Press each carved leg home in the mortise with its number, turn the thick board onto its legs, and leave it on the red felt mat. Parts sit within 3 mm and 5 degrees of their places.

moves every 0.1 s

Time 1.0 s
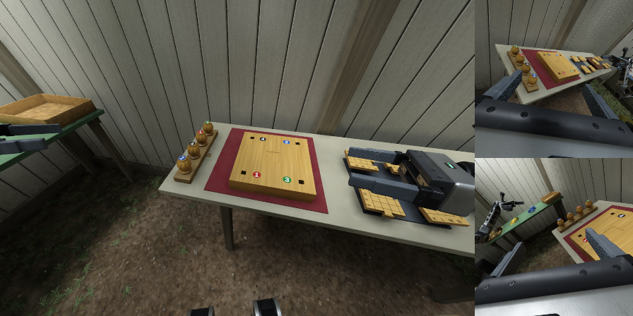C543 R558554306415518549552523583110e594599233 L409549323581525552558477421110e382564230

hold
B503500495
B511500482
B522499465
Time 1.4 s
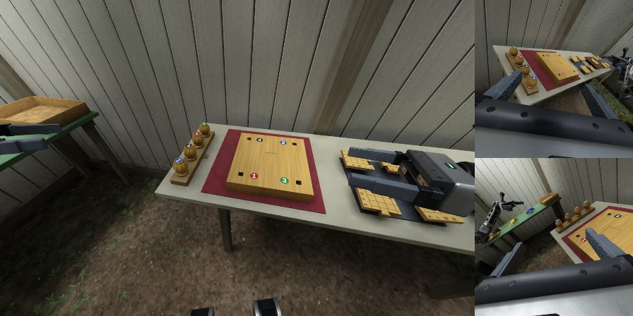C542 R558554306415518549552522583110e594599234 L409549323581525553558478421110e382564228

L501501503 B531499450
R501501501 B537498440
L501500501 B540498435
B540497435
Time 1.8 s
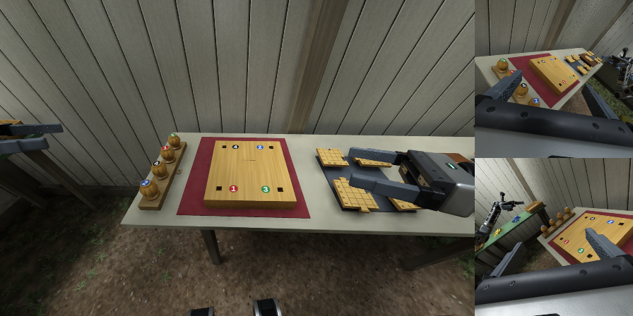C543 R558554306415519549552523582110e594599233 L409550323581525552558477421110e382564225

B537498440
B531498450
B522499464
L499499498 B511500482
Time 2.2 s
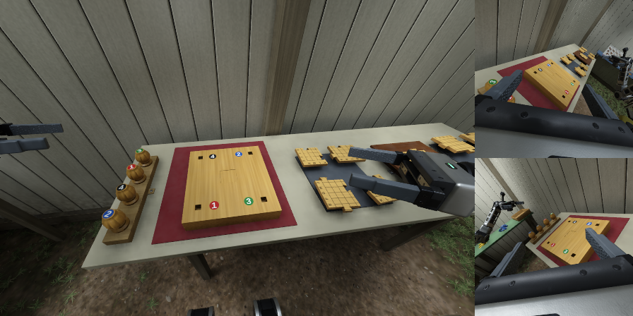C543 R558554306415519549552523582110e594599233 L409550323581525552557477421110e382564228

hold
R499499499
L499500499
hold
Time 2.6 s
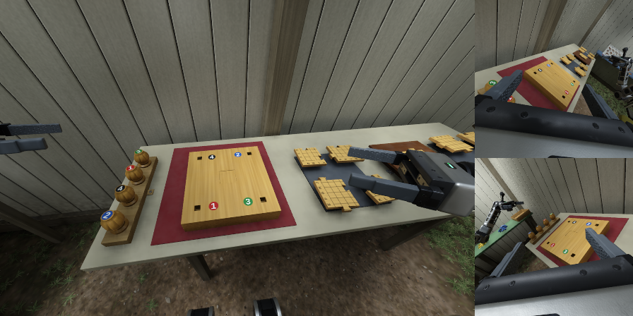C543 R558554306415518549552523583110e594599233 L408549323581525552558477421110e382564230

hold
R500501502500500499475 L500502499500500501475
R500505510499501496500 L502512496499499504500
R500510521498501493500 L505524492497497507500
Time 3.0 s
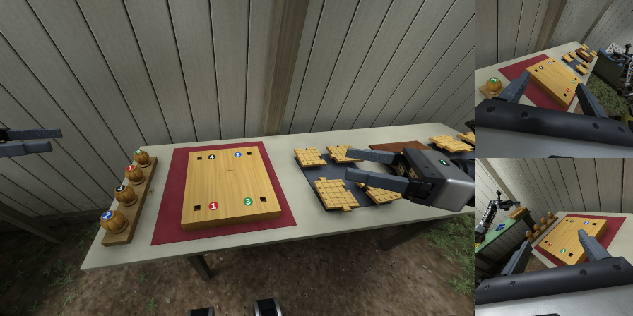C543 R558556309416522549553521582085e595598234 L409553321580529553559479422085e382564229

R500515532497502490500 L507537489496496511500
R500518540497503487500 L508545486495496514500
R500520543496503485500 L508549484495495515500
R501520544496503485500 L507549484495495515500
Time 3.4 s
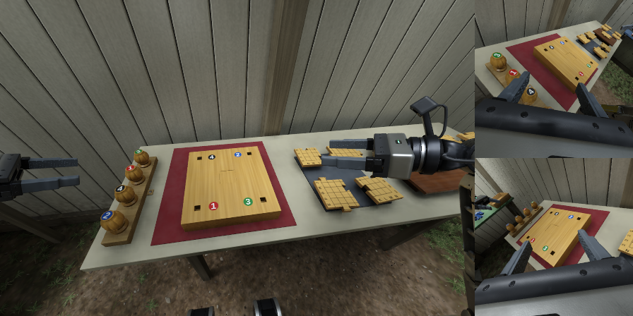C543 R558564326424541550559515579085e604592245 L412573315568548556568487428085e385569218

R501520544496503485500e516482535 L507549484495495515500
R501520544496503485500e511482536 L508549484494495515500
R501520543497504485500e508481536 L508548485494496514500
R502519541497504485500e503483535 L507547486495496513500
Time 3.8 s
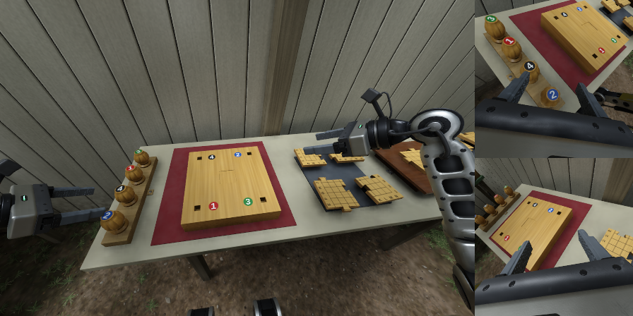C543 R558573345437560550565505576085e610584261 L416594309551566555575497434085e389571208

R502515533497503488500 L505545492497497509500
R501510524498502492500 L504542498
R500505513499501496500 L504537503
L505531505500500501500
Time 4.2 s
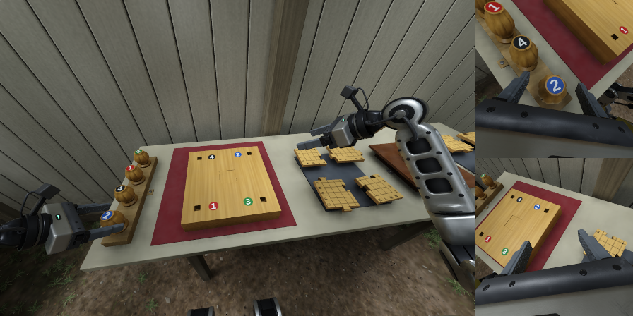C543 R559576354445567549567500574085e609580270 L418611308546569555576500435085e393575205

L505524506
L504519506
L502510504
L501503501
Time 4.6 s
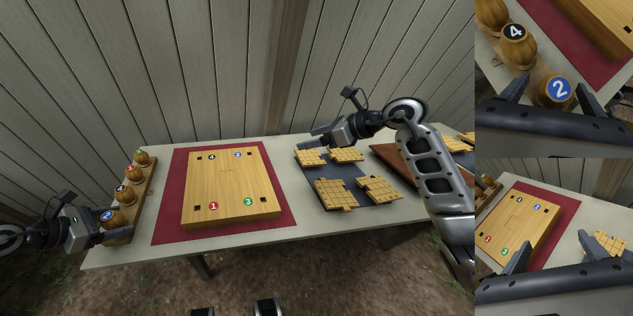C543 R558576354445567550567500574085e609580270 L419618310546570555576501436085e394578208

hold
hold
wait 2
L500500500500500500460
L500500500500500500460
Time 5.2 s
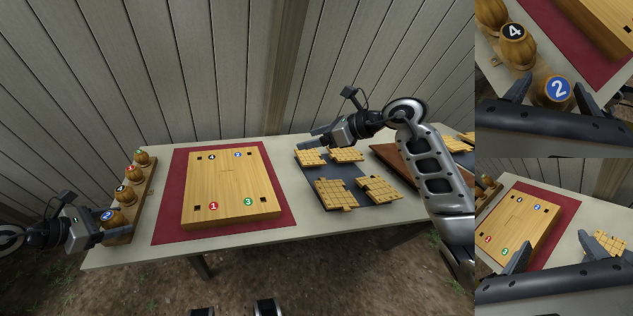C543 R558576354445567550567500574085e609580270 L419618310546570555576501436061e394578207

L500500500500500500460
L500500500500500500460
L500500500500500500490
L500500500500500500490
L500493500500500500490
L500482500
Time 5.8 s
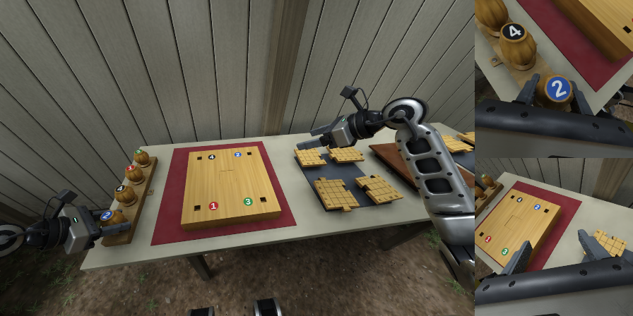C543 R558576354445567550567500574085e609580270 L419617310546570555577501436051e394577207

L500469500
L501458501
L509459507500499499500
L523471518500498499500
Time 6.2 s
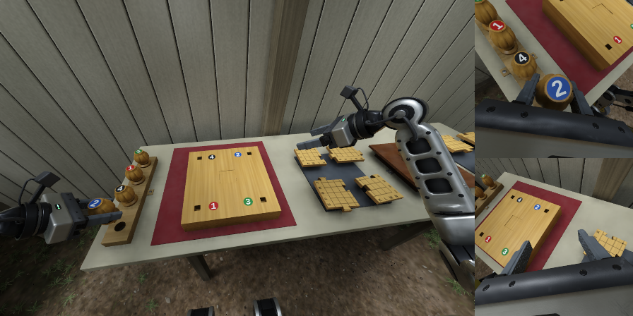C543 R558576354445567550567500574085e609580270 L421601311546570555577500436051e389572209

L535484527500498500500e491500535
L540493530500497500500e498509541
L541498531500497500500e507518544
L542499531501497500500e517525545
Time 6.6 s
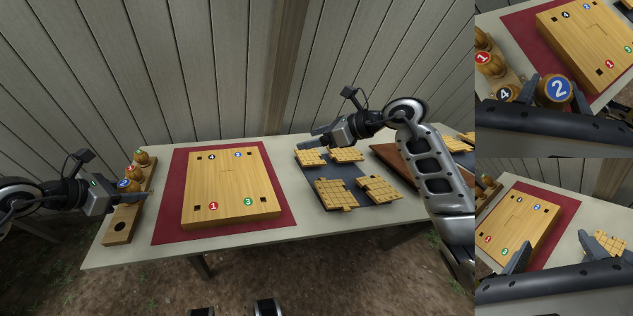C543 R558576354445567550567500574085e609580270 L437597323543570557579500439051e388575227

L543499532501497500500
L543500532500497500500
L543500532500497500500
L542499531500497500500
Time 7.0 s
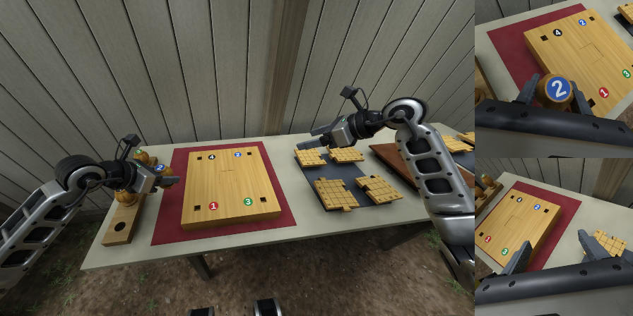C543 R558576354445567550567500574085e609580270 L456597337540570559582500443051e400586247

L542499531500497500500
L542499531501497500500
L542500530501496500500
L542500530500496499500
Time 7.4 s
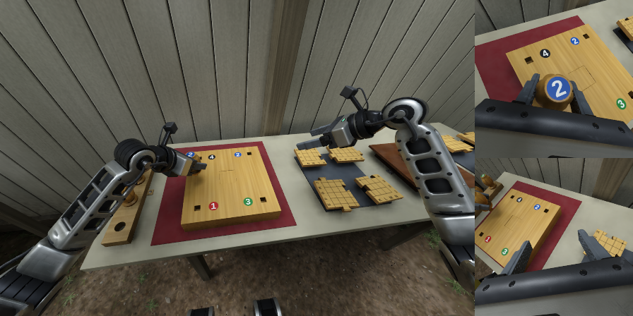C543 R558576354445567550567500574085e609580270 L474597351537570561585501447051e416590264

L542499531500497499500
L541499531500497500500
L541500531500497500500
L542500530501497500500
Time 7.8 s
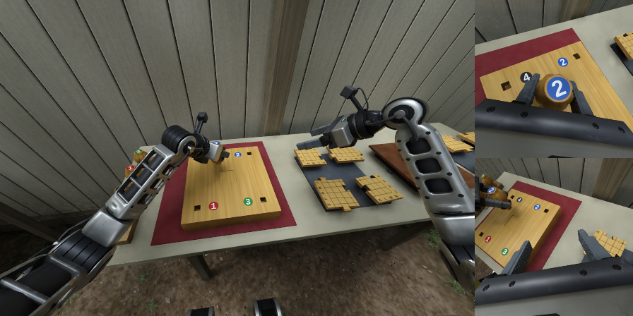C543 R558576354445567550567500574085e609580270 L492597364535570562587500451051e433587278

L542500530501497500500e534481527
L542500531500497500500e527471530
L541501531500497500500e526464531
L541502530500497499500e530461528
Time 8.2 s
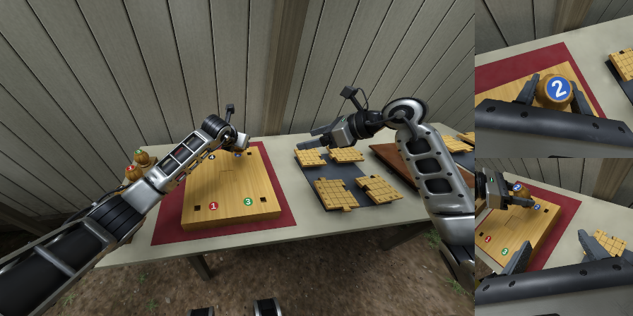C543 R558576354445567550567500574085e609580270 L511597378531570564589501455051e447575290

L532507524500497499500e528468519
L518515515e519481509
L507517507e509493503
Le502499501
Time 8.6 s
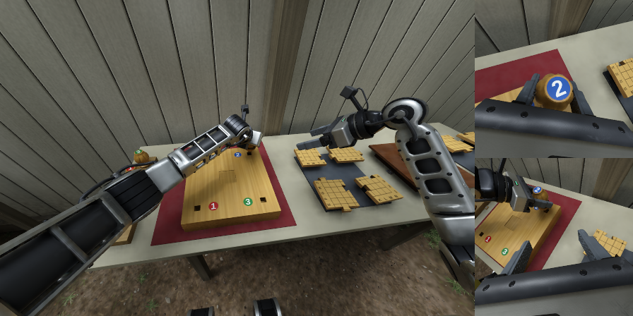C543 R558576354445567550567500574085e609580270 L520601385530570565591501458051e456566296

L500503500
hold
hold
hold
L500504500
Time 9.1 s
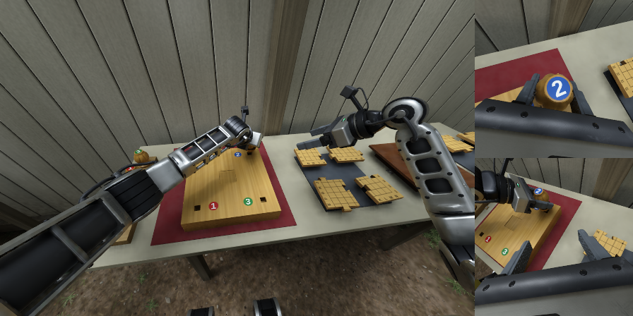C543 R558576354445567550567500574085e609580270 L520602385530570565591501458051e456566296

L500508500e499499500
L500509500e499498501
L499509500500499500500e499498501
L500511500
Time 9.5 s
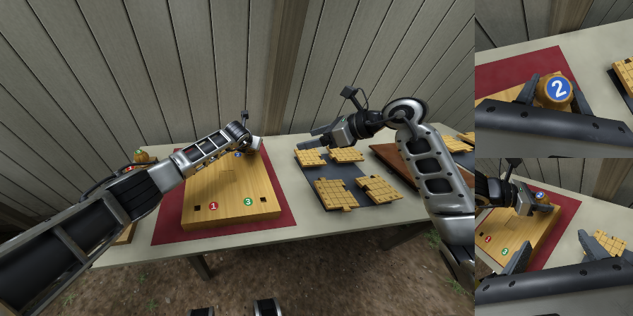C543 R558576354445567550567500574085e609580270 L520606385529570565591501458051e456565296

L500513500
L500514500
L500513499
L500516499
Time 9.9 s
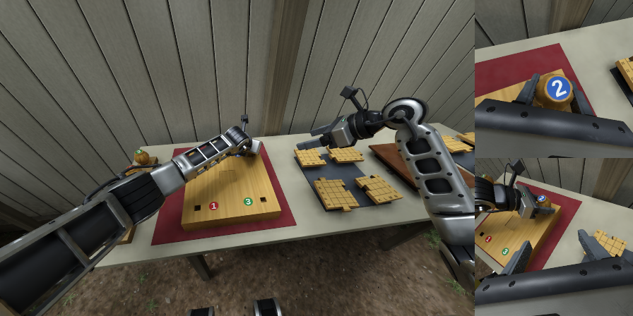C542 R558576354445567550567500574085e609580271 L521610386530569566591501458051e457566296

L500521499
L499521499
hold
L499516499
hold
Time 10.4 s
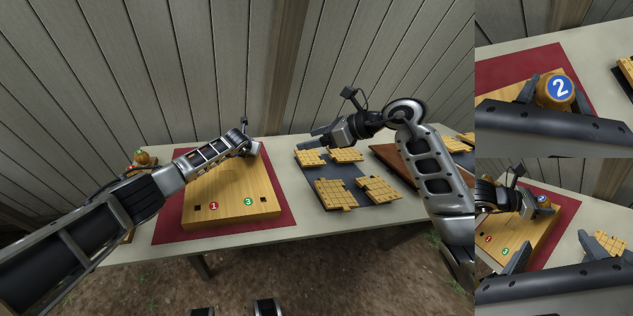C542 R558576354445567550567500574085e609580271 L521611386531568566591500458051e457567295

L499514499
L499509499
L500503499
L500499499
L500497499
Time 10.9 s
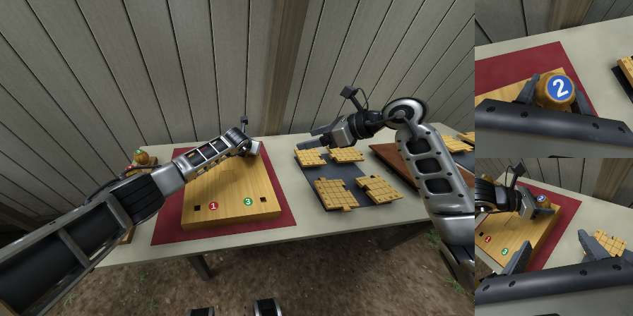C543 R558576354445567550567500574085e609580270 L520611385530569565591500458051e457567295

L500496499
hold
hold
L500496500500500500534
hold
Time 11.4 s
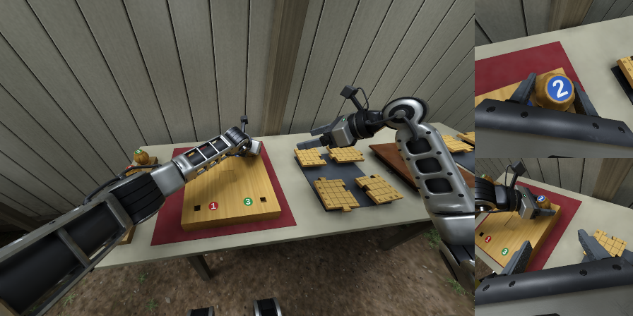C543 R558576354445567550567500574085e609580270 L521610385531570565591500458078e457567295

hold
hold
L498494496e492497503
L496483490e482498503
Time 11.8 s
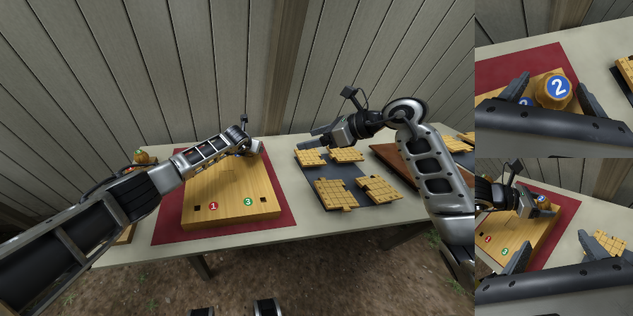C543 R558576354445567550567500574085e609580270 L520608384530570565591500458085e455566296

L488475483500499500500
L478472477
L467478475500498500500
L457489476500496500500
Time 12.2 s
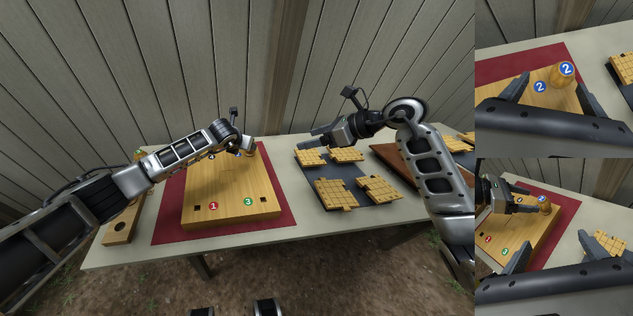C543 R558576354445567550567500574085e609580270 L509598374528569566592500460085e439567295

L452498477500496500500
L451501478499496500500
L451501478499495500500
L450501478500495500500
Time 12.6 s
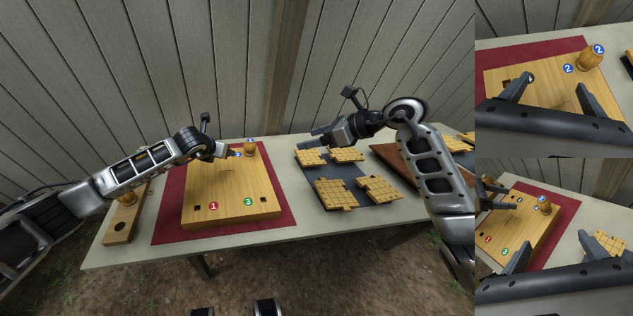C543 R558576354445567550567500574085e609580270 L488597364524569568594500467085e419570286

L450501478500496500500
L450501478499496500500
L451501478499496500500
L451501478500496501500e463489468
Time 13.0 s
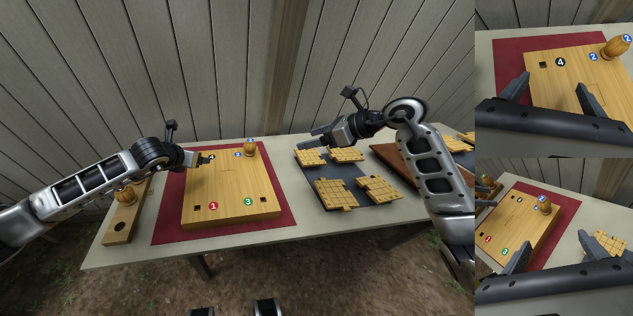C543 R558576354445567550567500574085e609580270 L466597355520570569596500473085e402569273

L451501478500495500500
L451500478500495500500
L452500478500496500500
L452500478499496500500
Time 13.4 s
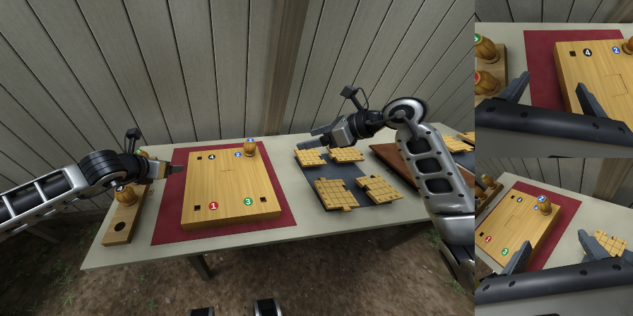C543 R558576354445567550567500574085e609580270 L445598345515570570598500479085e387563257

L451500478499496500500
L451500478500496500500
L452501478500496500500
L452501478500495500500
